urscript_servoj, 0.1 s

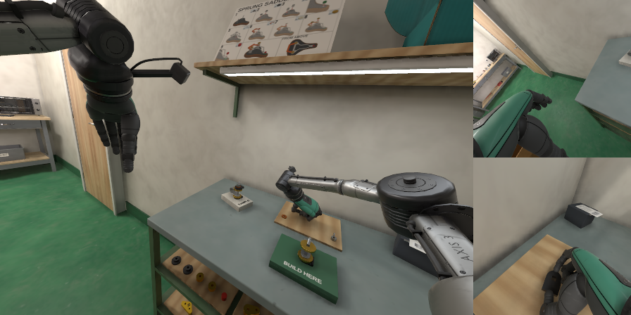R joints -50 119 39 70 73 -90 154, 507 -640 883, 25 -31 -91, -77 -64 1, 22, tips 16 21 107, 17 72 108, 6 44 63, -10 41 56, -21 41 52. L joints 125 13 -76 76 74 -97 61, 565 -28 1164, 0 0 -100, -100 0 0, 96, tips 15 12 123, 21 -106 124, 4 -106 125, -13 -107 122, -28 -104 102. Torso joints 187. Base. Camera 174 -48 1279, 81 -52 -27, -51 -85 10
servoj([-0.8788, 2.0695, 0.6721, 1.2260, 1.2659, -1.5675, 2.6940]) # right
rq_move(196) # right
set_thumb([0.016, 0.021, 0.107]) # right
set_index([0.017, 0.072, 0.108]) # right
set_middle([0.006, 0.044, 0.063]) # right
set_ring([-0.010, 0.041, 0.056]) # right
set_little([-0.021, 0.041, 0.052]) # right
servoj([2.1762, 0.2220, -1.3232, 1.3245, 1.2968, -1.6975, 1.0565]) # left
rq_move(0) # left
set_thumb([0.015, 0.012, 0.123]) # left
set_index([0.021, -0.106, 0.124]) # left
set_middle([0.004, -0.106, 0.125]) # left
set_ring([-0.013, -0.107, 0.122]) # left
set_little([-0.028, -0.104, 0.102]) # left
set_torso([0.187])
set_base([0.000, 0.000, 0.0000])

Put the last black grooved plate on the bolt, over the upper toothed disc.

servoj([-0.6213, 1.8473, 0.6004, 1.5214, 1.0332, -1.5324, 2.4857]) # right
rq_move(236) # right
set_thumb([0.017, 0.035, 0.102]) # right
set_index([0.019, 0.059, 0.103]) # right
set_middle([0.006, 0.045, 0.063]) # right
set_ring([-0.010, 0.043, 0.056]) # right
set_little([-0.021, 0.042, 0.051]) # right
servoj([2.1762, 0.2218, -1.3234, 1.3254, 1.2967, -1.6977, 1.0574]) # left
set_base([0.000, 0.000, -0.0002])
